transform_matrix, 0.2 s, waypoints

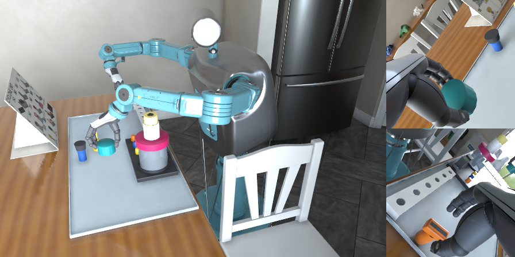R 469 -389 115, 0 0 -100, -10 99 0, 60, tips 15 9 124, 21 84 126, 4 84 126. L 628 199 189, 0 1 -100, -91 41 0, 53, tips 15 -13 124, 21 -81 125, 4 -81 126. Base. Camera 728 1234 804, -33 -81 -49, -92 38 0
right matrix: -0.995 -0.104 0.004 0.469 -0.104 0.995 -0.001 -0.389 -0.004 -0.002 -1.000 0.115; gripper: 0.060; thumb: 0.015 0.009 0.124; index: 0.021 0.084 0.126; middle: 0.004 0.084 0.126
left matrix: -0.408 -0.913 0.000 0.628 -0.913 0.408 0.005 0.199 -0.005 0.002 -1.000 0.189; gripper: 0.053; thumb: 0.015 -0.013 0.124; index: 0.021 -0.081 0.125; middle: 0.004 -0.081 0.126
base: 0.000 0.000 0.000

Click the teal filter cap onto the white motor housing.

right matrix: -0.995 -0.095 -0.003 0.469 -0.095 0.995 -0.004 -0.389 0.003 -0.004 -1.000 0.115; gripper: 0.061; thumb: 0.015 0.008 0.124; middle: 0.004 0.085 0.126
left matrix: -0.409 -0.912 -0.009 0.558 -0.912 0.409 0.004 0.179 0.000 0.009 -1.000 0.260; gripper: 0.038; thumb: 0.016 -0.032 0.122; index: 0.021 -0.070 0.124; middle: 0.005 -0.073 0.124
base: 0.000 0.001 0.000
